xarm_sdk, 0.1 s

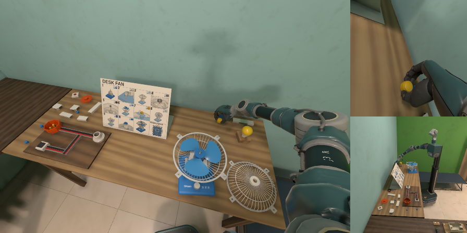R 630 -396 49, 3 -2 -100, 92 40 2, 22, tips 16 28 124, 24 65 125, 6 66 125, -10 42 56, -22 42 51. Base. Camera 131 -20 726, 65 -12 -75, -19 -98 0
arm.set_servo_cartesian([630.1, -396.2, 48.7, 178.7, 1.6, 113.3])
arm.set_gripper_position(198)
arm.move_thumb(15.8, 28.4, 123.7)
arm.move_index(23.5, 65.1, 124.8)
arm.move_middle(6.0, 66.3, 124.9)
arm.move_ring(-10.3, 42.4, 56.0)
arm.move_little(-21.9, 41.7, 51.0)
base.move(0.0, 0.0, 0.0)

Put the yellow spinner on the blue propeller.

arm.set_servo_cartesian([629.1, -391.7, 71.9, 173.7, 10.3, 124.4])
arm.set_gripper_position(65)
arm.move_thumb(15.8, 44.3, 119.1)
arm.move_index(22.5, 59.1, 122.8)
arm.move_middle(6.0, 56.8, 121.3)
arm.move_ring(-10.3, 43.3, 56.0)
arm.move_little(-21.4, 41.5, 51.2)
